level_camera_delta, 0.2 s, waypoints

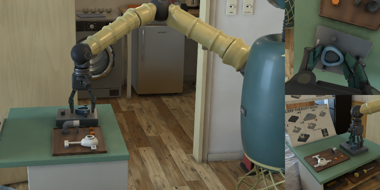R -242 627 1882, -1 100 0, -99 -1 -11, 71. Camera 683, 0 29 96, 100 -1 0

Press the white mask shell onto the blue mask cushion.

R500500500
